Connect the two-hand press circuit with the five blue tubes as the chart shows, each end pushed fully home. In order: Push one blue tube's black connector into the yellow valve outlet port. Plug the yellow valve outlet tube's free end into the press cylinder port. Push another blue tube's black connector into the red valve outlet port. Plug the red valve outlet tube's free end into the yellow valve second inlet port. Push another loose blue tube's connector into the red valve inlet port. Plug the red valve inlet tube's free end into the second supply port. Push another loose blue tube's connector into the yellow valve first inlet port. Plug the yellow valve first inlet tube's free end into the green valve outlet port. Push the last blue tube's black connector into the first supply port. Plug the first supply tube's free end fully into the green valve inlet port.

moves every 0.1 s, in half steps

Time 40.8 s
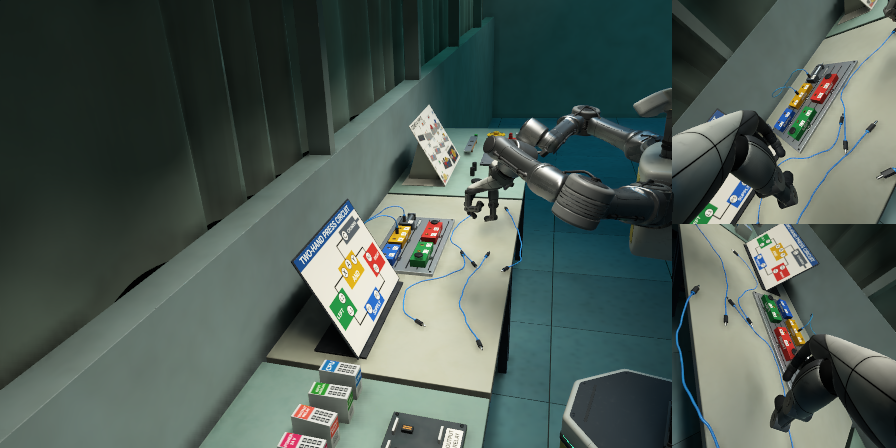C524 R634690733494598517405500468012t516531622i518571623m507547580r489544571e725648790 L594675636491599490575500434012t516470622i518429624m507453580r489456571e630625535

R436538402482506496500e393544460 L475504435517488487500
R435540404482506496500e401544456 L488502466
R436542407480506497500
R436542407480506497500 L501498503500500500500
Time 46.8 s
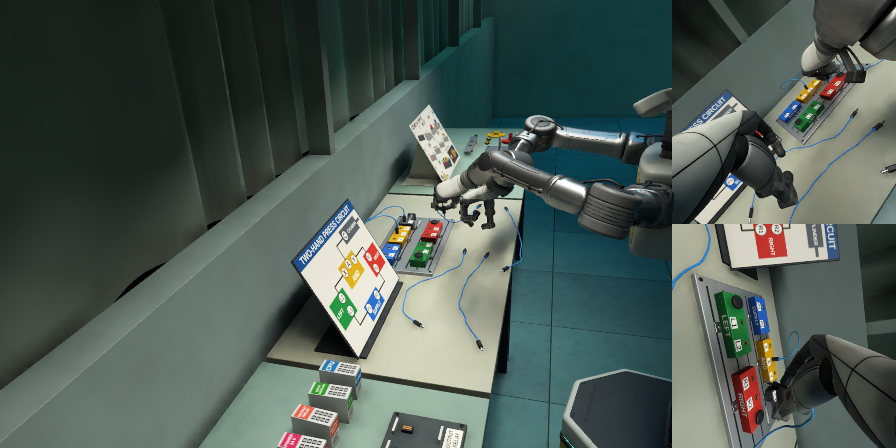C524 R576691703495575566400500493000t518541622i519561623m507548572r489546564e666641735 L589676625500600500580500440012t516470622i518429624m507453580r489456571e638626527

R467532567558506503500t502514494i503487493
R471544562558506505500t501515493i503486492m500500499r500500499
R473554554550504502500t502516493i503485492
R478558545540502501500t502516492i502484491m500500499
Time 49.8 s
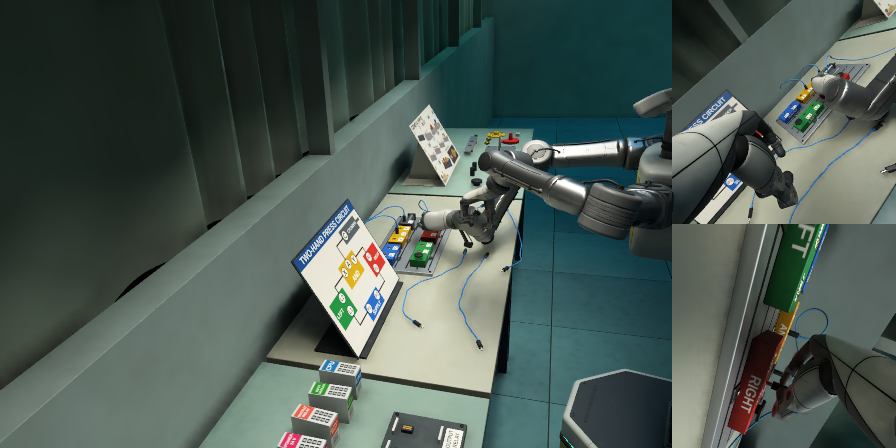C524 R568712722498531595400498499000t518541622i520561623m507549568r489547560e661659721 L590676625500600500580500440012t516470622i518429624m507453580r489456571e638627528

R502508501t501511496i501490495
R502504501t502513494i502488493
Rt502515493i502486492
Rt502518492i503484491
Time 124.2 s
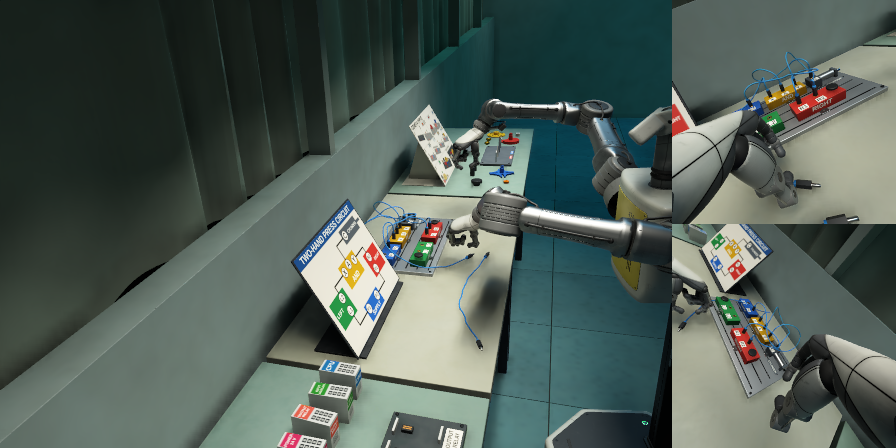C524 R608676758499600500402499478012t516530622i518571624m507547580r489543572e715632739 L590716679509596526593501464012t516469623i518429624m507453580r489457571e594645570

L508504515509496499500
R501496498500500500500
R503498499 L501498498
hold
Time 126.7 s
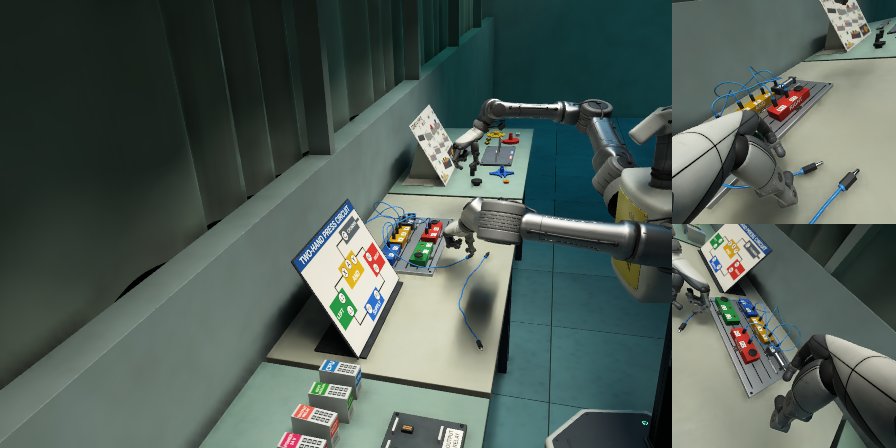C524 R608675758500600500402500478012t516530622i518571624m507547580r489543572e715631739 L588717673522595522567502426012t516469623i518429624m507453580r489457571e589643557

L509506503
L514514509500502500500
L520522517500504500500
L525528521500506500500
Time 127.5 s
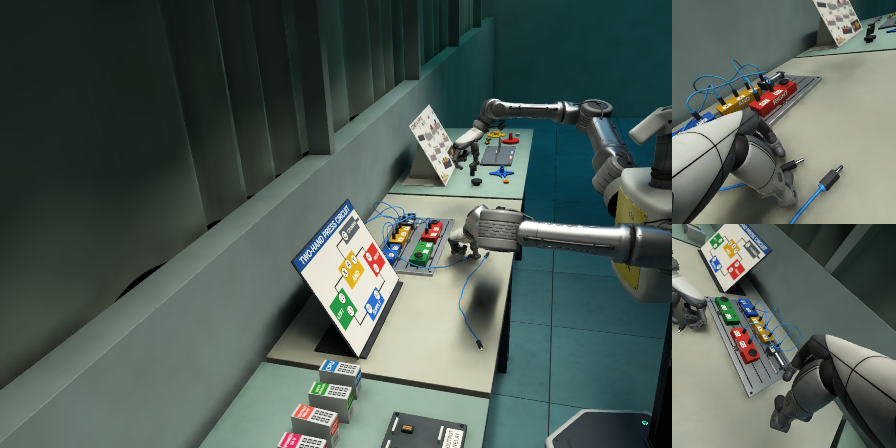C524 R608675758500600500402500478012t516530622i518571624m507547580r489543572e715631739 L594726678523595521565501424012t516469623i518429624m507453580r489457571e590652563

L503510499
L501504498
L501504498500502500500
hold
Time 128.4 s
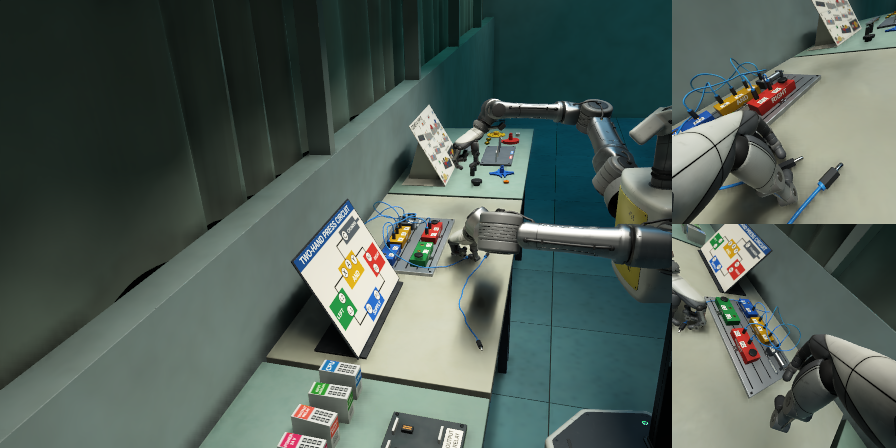C524 R608675758500600500402500478012t516530622i518571624m507547580r489543572e715631739 L594728679523595521564501423008t517467622i518433623m507453580r489457571e590653563

Lt500497501i500504501
Lt500496501i500504501
L503504497t501496500i501505500
Lt501495500i501505500
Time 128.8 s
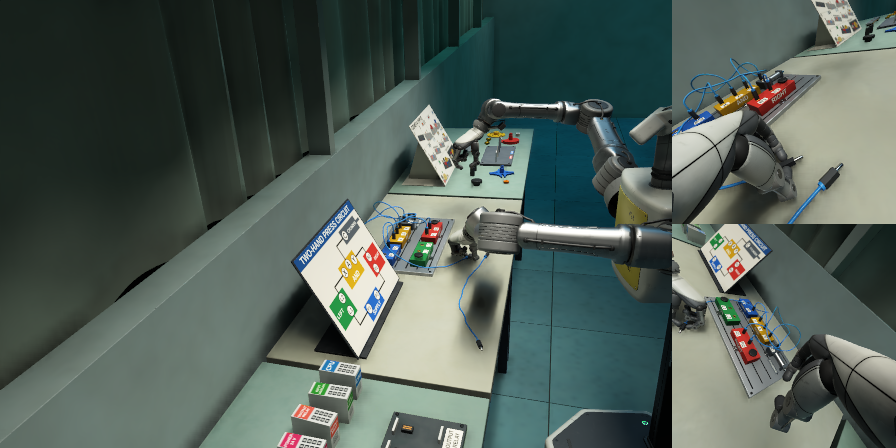C524 R608675758500600500402500478012t516530622i518571624m507547580r489543572e715631739 L594728679523595521564502423001t517463622i519438624m507453580r489457571e590653563

Lt500496499i500504498
Lt500496499i500504498m500500498r500499498
Lt501494498i501505497
Li501505498m500500497r500500498
Lr500500498
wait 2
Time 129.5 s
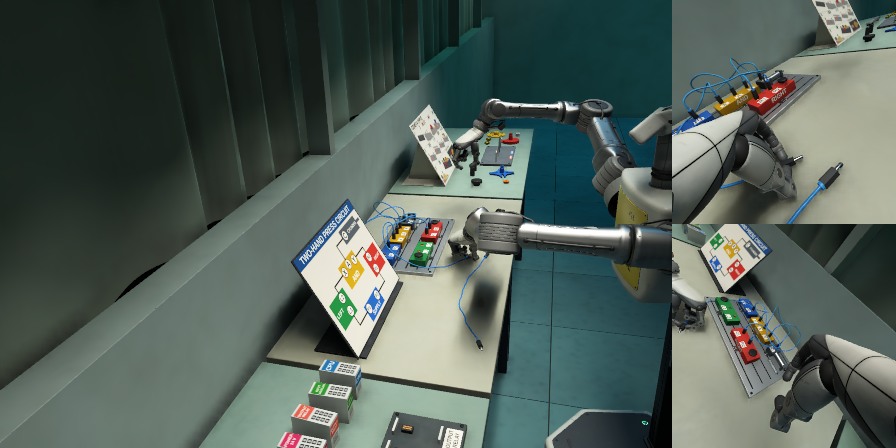C524 R608675758500600500402500478012t516530622i518571624m507547580r489543572e715631739 L594728679523595521564501423000t518462622i519439623m507453576r489456568e590653563

L501500496
L501494496
L501484496
L501468498499502502500t500495499
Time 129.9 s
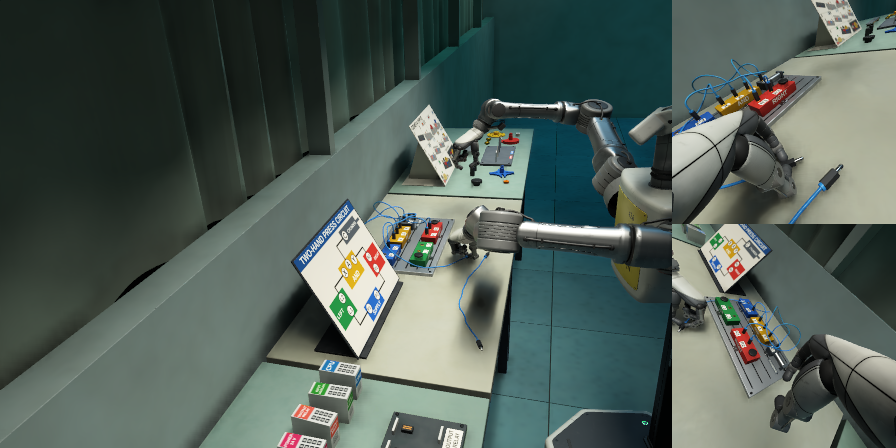C524 R608675758500600500402500478012t516530622i518571624m507547580r489543572e715631739 L594726678523595521564501423000t518461622i519439623m507453576r489456568e590652563

L497446501495506509500t500496499m500500499r500500499e513434519
L492428504489510515500t500495498i501505498m500500498r500499498e525400532
L487418508482518523500t500494498i501506498m500500497r500499497
L482416511479524531500t501493497i501507497m500500497r500499497
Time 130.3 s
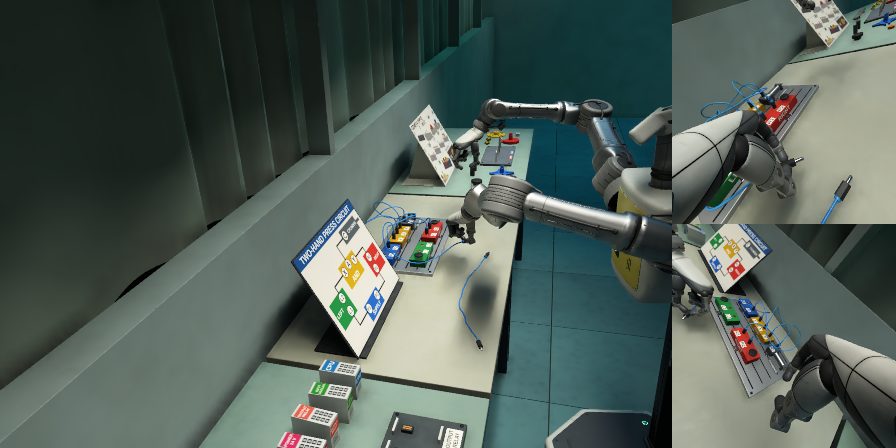C524 R608675758500600500402500478012t516530622i518571624m507547580r489543572e715631739 L590710680511599509555502416000t518461622i519440623m507453574r489455565e595633568

L479420512477528537500t501492497m500500497
L475432511478528541500t501491497i501508496
L473442512480528542500t501490497i502509496m500499498r500500498
L471452511483530543500t501489496i502510495m500499498e540462537
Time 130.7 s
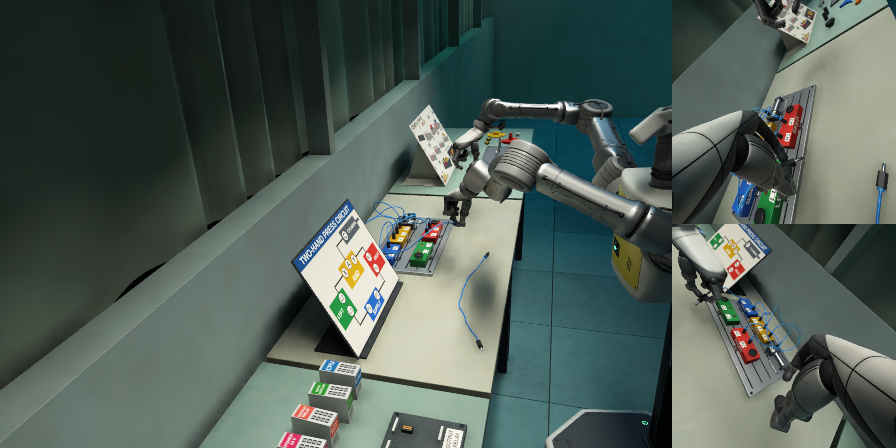C524 R608675758500600500402500478012t516530622i518571624m507547580r489543572e715631739 L583696682481598494535501406000t518460622i520440623m507452571r489455563e606616577

L469462511485530544500t501489496m500500498r500499498
L469470511487528544500t501488495i502511494
L467480510492528544500t501487495i502512494
L467490510494530544500t501487494i502513493
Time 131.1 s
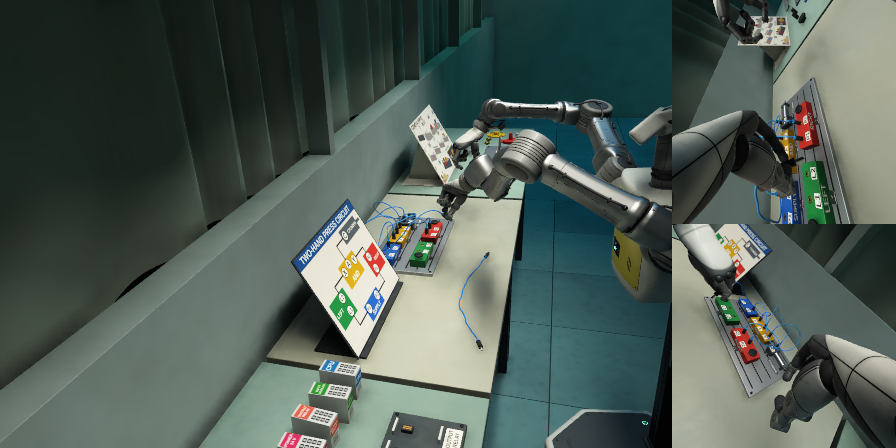C524 R608675758500600500402500478012t516530622i518571624m507547580r489543572e715631739 L574691685448585494513501401000t518460622i520440623m507452569r489454561e611611581

L466500508495528545500t502486494i502514493
L466506506500528544500t501485493i502514492r500500501
L468514506502530545500t502484493i502515492m500500501
L467524504504530546500t502483492
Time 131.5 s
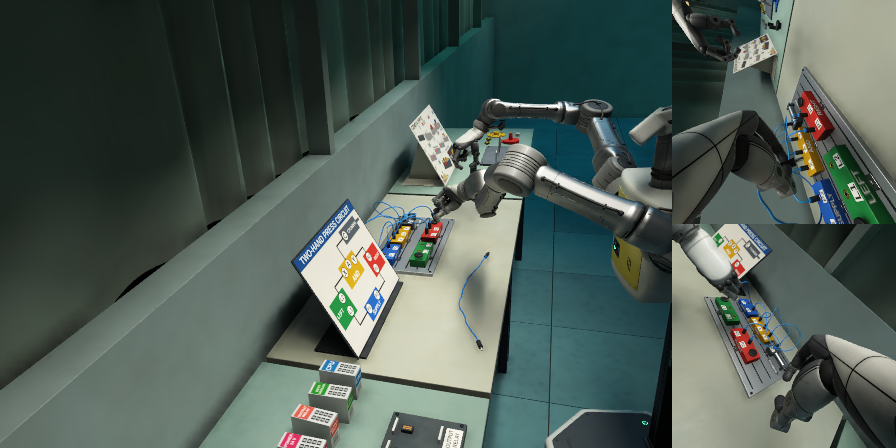C524 R608675758500600500402500478012t516530622i518571624m507547580r489543572e715631739 L567691687425566505494500400000t518460622i519440623m507452569r489454562e605619579

L469534504506530544500t502483492i503516491e455588478
L472540503509530543500t502482492
L476546502509526537500t502481492i503517490m499500499r500500499
L478550501509520528500t502481491i501518489
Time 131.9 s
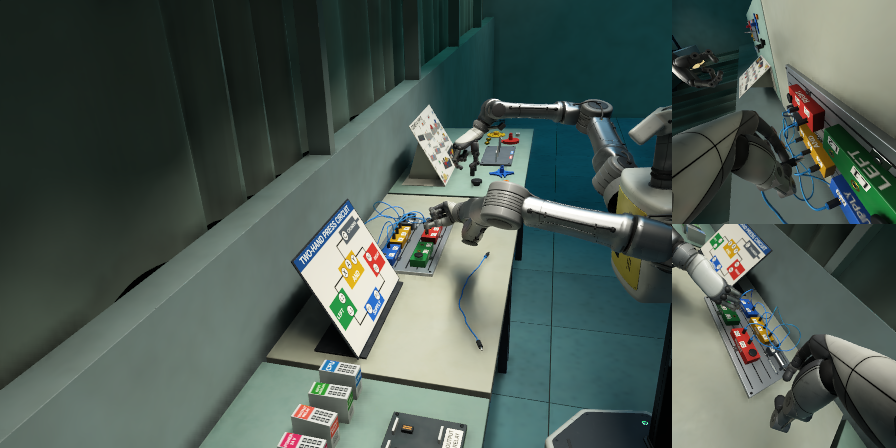C524 R608675758500600500402500478012t516530622i518571624m507547580r489543572e715631739 L559699690412539525473499404000t518460622i521440624m507452570r489454562e596639573

L485542501507512517500t502480490i502519488
L490530499504506508500t503479490
L499514497t502484493i501515492m500499499r500500499
Lt502483492i502516491
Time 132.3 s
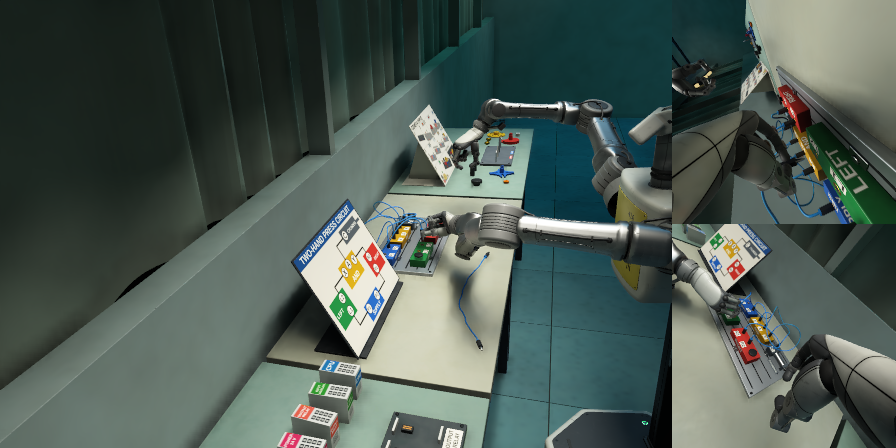C524 R608675758500600500402500478012t516530622i518571624m507547580r489543572e715631739 L557706690410531531467500406000t518460622i525441624m506451568r489454561e593652571

Lt502484492i500515491
L501496498t502489495i496509495m501500499r500499499
Lt502490496i498508496
L501498498
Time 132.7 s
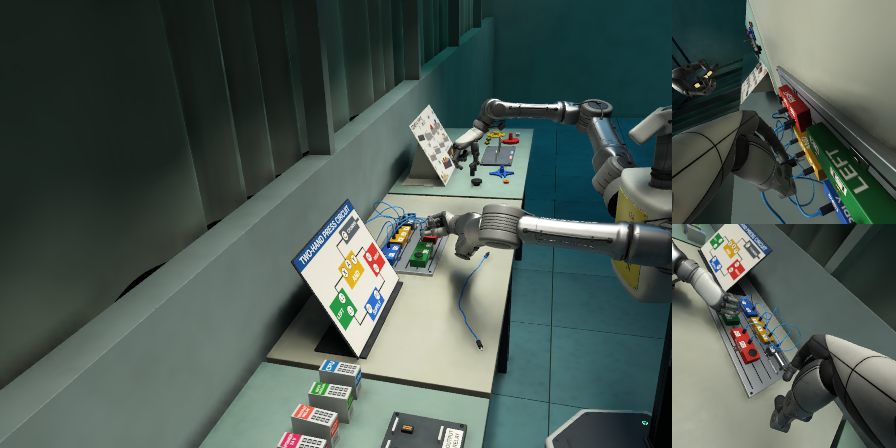C524 R608675758500600500402500478012t516530622i518571624m507547580r489543572e715631739 L557706690410531531467500406000t518460623i520441624m507451567r489453560e593652571

hold
hold
hold
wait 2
L501504498e503504505
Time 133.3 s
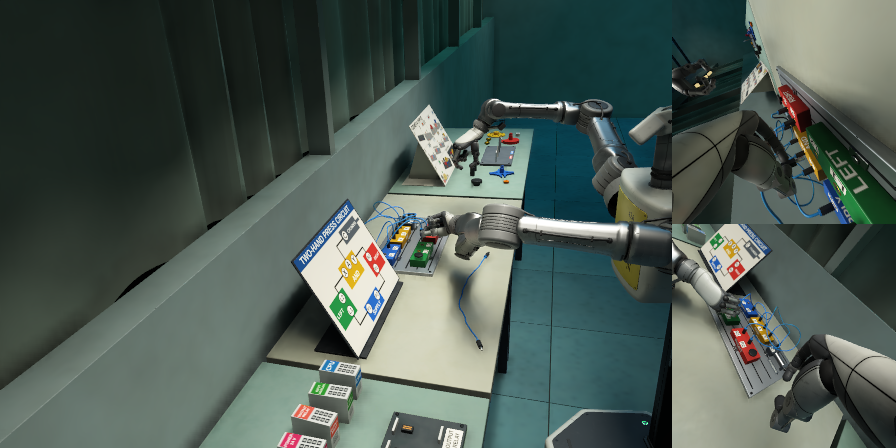C524 R608675758500600500402500478012t516530622i518571624m507547580r489543572e715631739 L557706690410531531467500406000t518460623i520441624m507451567r489453560e593652571

L499510497502500501500e501514504
L499514497
L499514496
L501514496
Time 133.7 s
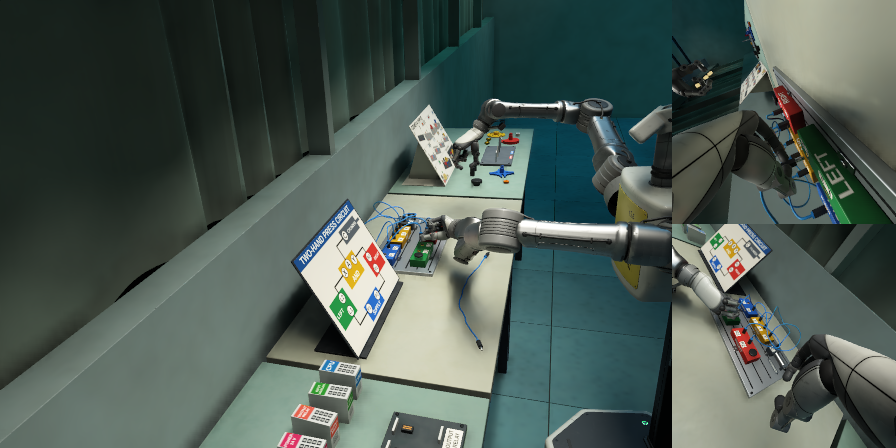C524 R608675758500600500402500478012t516530622i518571624m507547580r489543572e715630739 L556709690410531532467501406000t518460623i520441624m507451567r489453560e593655571

L501510498
L501510498
L503510497
L503510497
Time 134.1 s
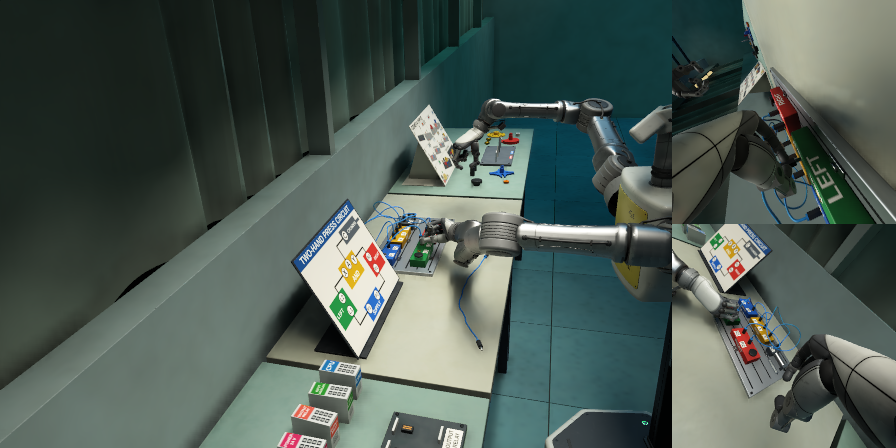C524 R608675758500600500402500478012t516530622i518571624m507547580r489543572e715630739 L556712690410531532467501406000t518460623i520441624m507451567r489453560e593658571

L501508498t503488495i501509495
Lt503486494i501511494
Lt504484493i502513493
Lt504482491i503515491
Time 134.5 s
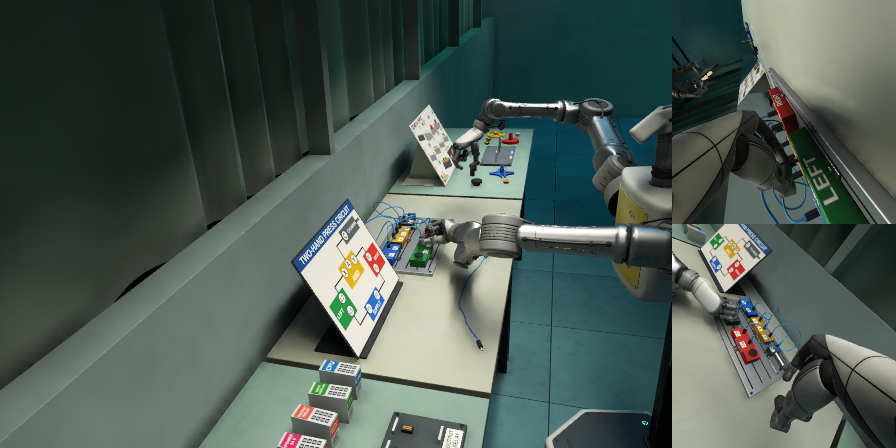C524 R608675758500600500402500478012t516530622i518571624m507547580r489543572e715630739 L556713690410531532467501406000t518460623i519440624m507451567r489453560e593659571

Lt504480490i504517490
Lt505478489i504519488
L501504498
L503508497
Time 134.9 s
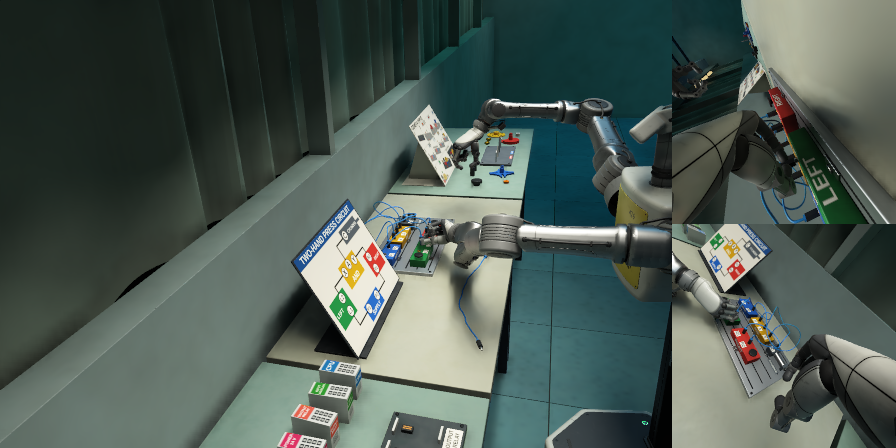C524 R608675758500600500402500478012t516530622i518571624m507547580r489543572e715630739 L556713690410531532467501406000t518460622i519441624m507451567r489453560e593659571

L503514497
L503518499
L501518498
L501520498
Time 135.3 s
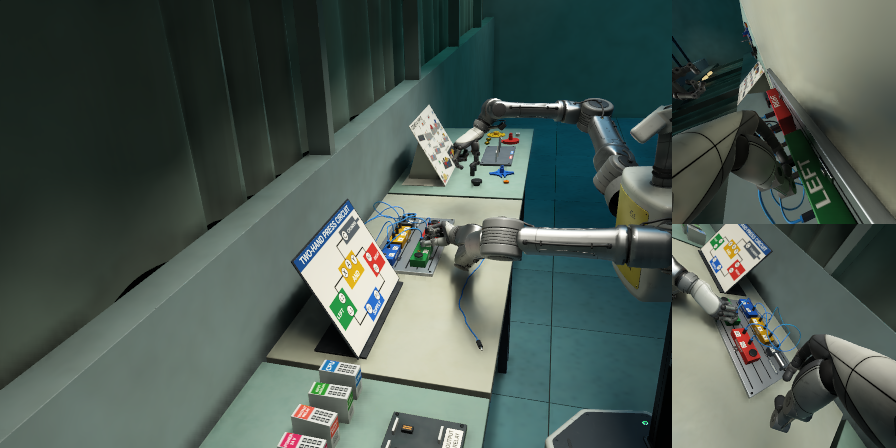C524 R608675757500600500402500478012t516530622i518571624m507547580r489543572e715630739 L556715690410530532467501406000t518460622i519441623m507451567r489453560e593661571

L500518500501502498500t502479490i504520487
L500516500t502479490
Lt502478490
R500498500 Lt502478490
Lt502483493i503515491
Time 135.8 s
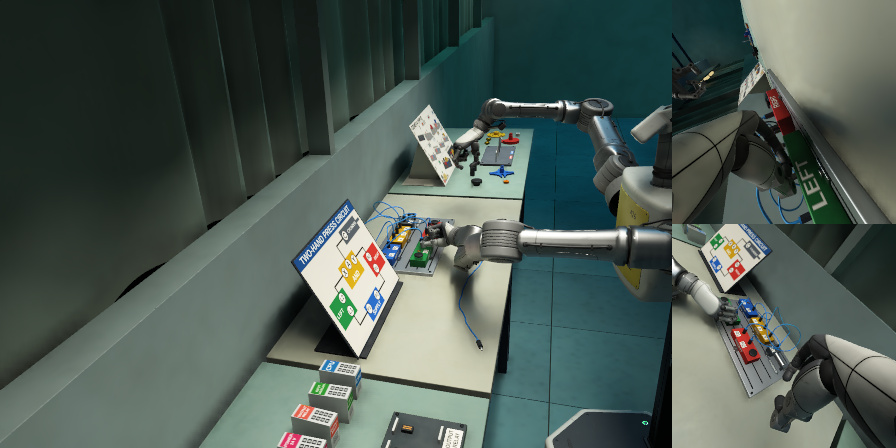C524 R608675758500600500402500478012t516530622i518571624m507547580r489543572e715630739 L556715690410530532467502406000t518460622i520441623m507451567r489453560e593662571

L503510499t501494498i501505497
L503504499t500501500i501500500
L501498498i500499500e501492509
L501490498e502486507
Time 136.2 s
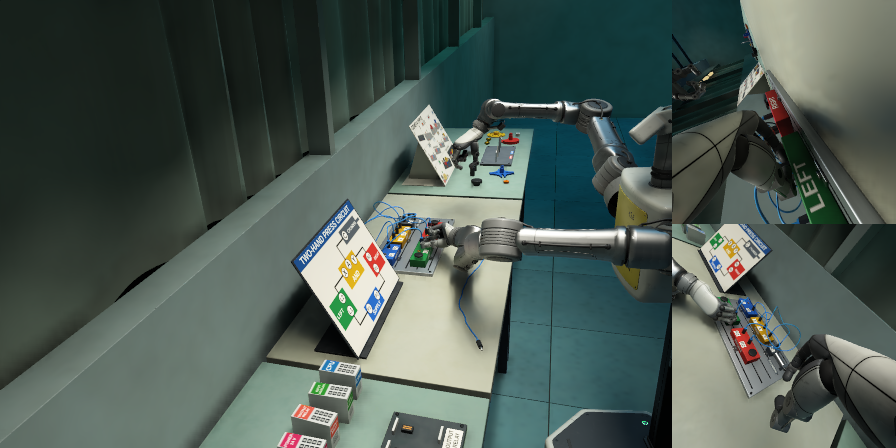C524 R607675758500600500402500478012t516530622i518571624m507547580r489543572e715631739 L556716690411531532466501406000t518462622i520440623m507451567r489453560e593661571

L503486497t500501500i500498500e501492504
L506486496t500503500i500496500
L510488495t499506500i499492500m500501504r500502503
L517486493t500502500i499497501m500502507r500501505
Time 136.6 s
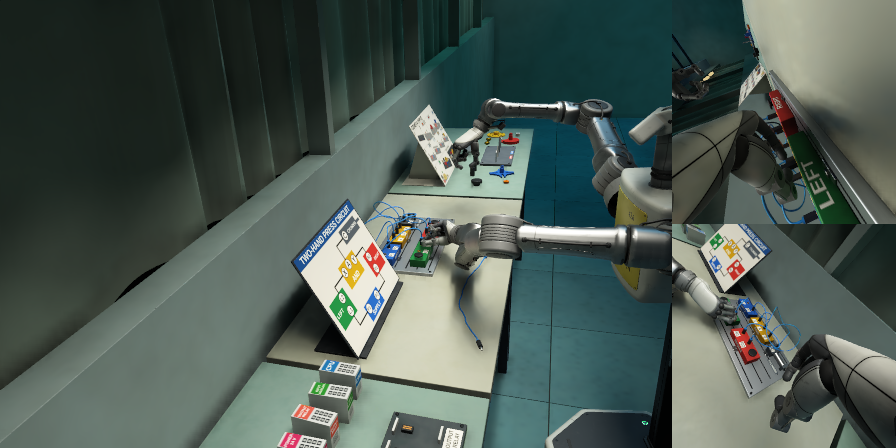C524 R608675758500600500402500478012t516530622i518571624m507547580r489543572e715631739 L558713689411531532466501406007t517467622i519434623m507452570r489454561e593659571

L529476489t500503500i499496501m499502508r500501506
L539466484500498500500t499503500i499496500m499500507r500501506
L547458480499496497500m500499505r500501505
L551454481498494493500m500500502r500502504e508438509
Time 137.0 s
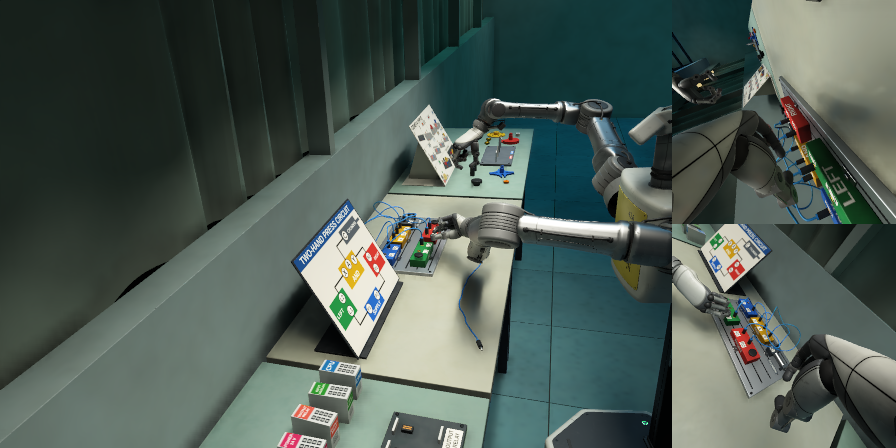C524 R608675758500600500402500478012t516530622i518571624m507547580r489543572e715631739 L566706686411533531468501405012t516469622i518430623m507453578r489455569e593651569

L545460486495484484500m500500502r500501503
L537472491492476472500
L532484494493468464500
L528492492494464460500
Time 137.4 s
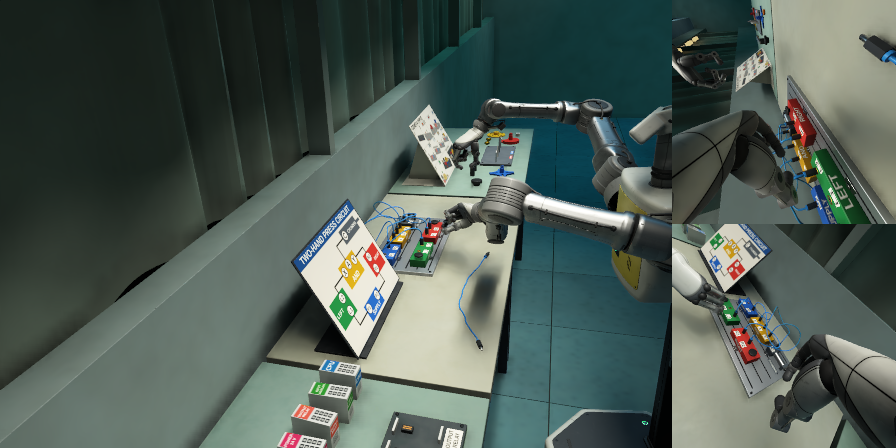C524 R608675758500600500402500478012t516530622i518571624m507547580r489543572e715631739 L574702684416553512487502401012t516470622i518429623m507453580r489456571e597636574

L530498491496464456500e527462532
L533498490498462455500
L536502487502462456500
L537506485506464458500
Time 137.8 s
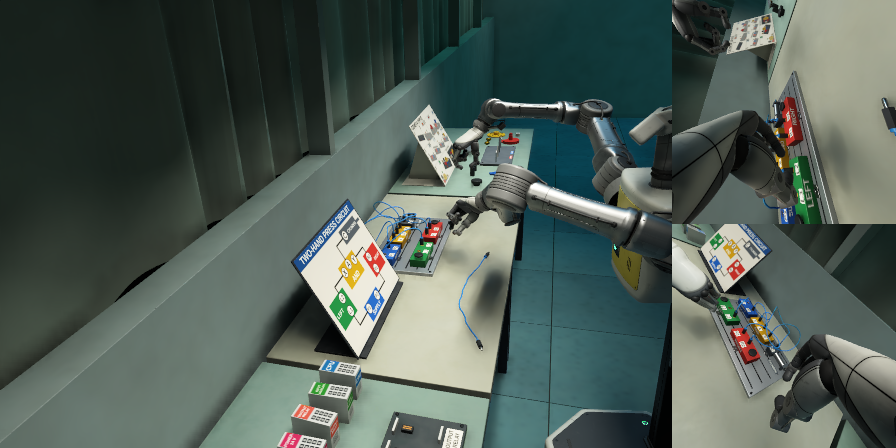C524 R608675758500600500402500478012t516530622i518571624m507547580r489543572e715631739 L582704681438578491516502401012t516470622i518429623m507453580r489456571e601630579

L537510483510464459500
L537512483511462460500e496512499
L537512483514464458500
L538514481518464460500
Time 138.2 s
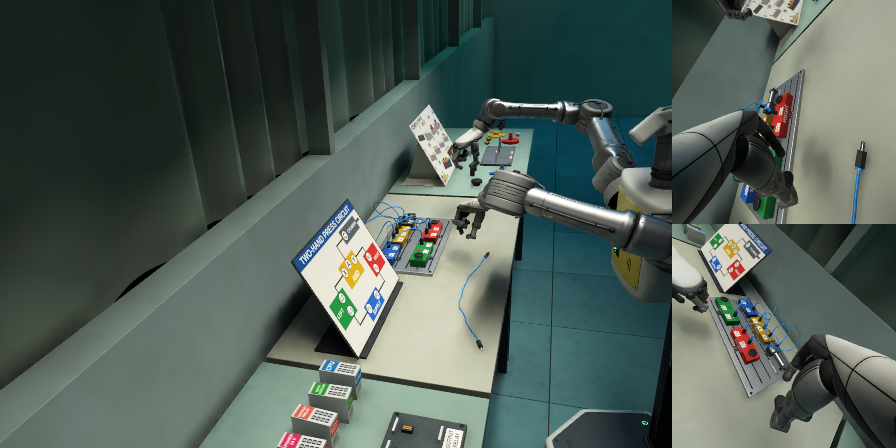C524 R608675758500600500402500478012t516530622i518571624m507547580r489543572e715631739 L591707677470594487543502410012t516470622i518429623m507453580r489456571e599633577

L536518480521464463500
L532518479522464465500
L530520479526464467500
L530520480528464467500e477558467
